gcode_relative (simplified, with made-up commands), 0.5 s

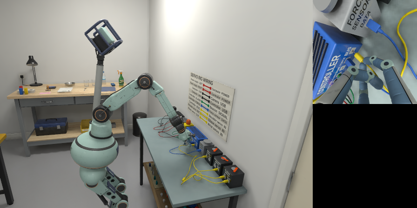R 592 -148 41, 53 3 -85, -85 -4 -53, 13, tips 0 28 101, 8 0 143, -8 -1 142. Base. Camera -6 -1339 795, 25 92 -32, 97 -25 3

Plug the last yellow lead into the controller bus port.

G91 G1 X5.0 Y0.7 Z0.2 A0.0 B0.0 C0.0 S10.8
